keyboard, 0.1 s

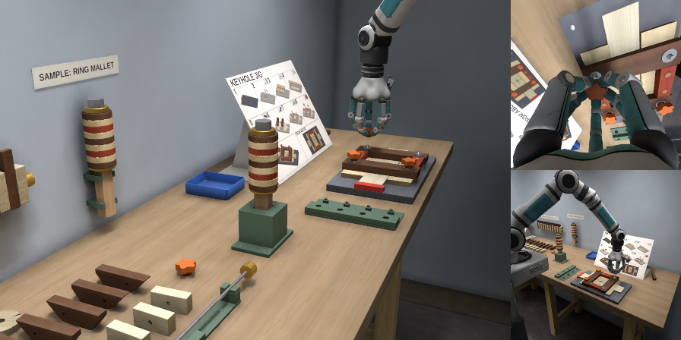R 315 366 1427, 0 100 -1, -14 -1 -99, 21, tips 0 -18 145, 18 -6 145, 11 15 145, -11 15 146, -17 -5 146. Base. Camera 1309, 0 32 95, 100 1 0

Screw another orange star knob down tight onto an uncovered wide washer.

> f3 x15
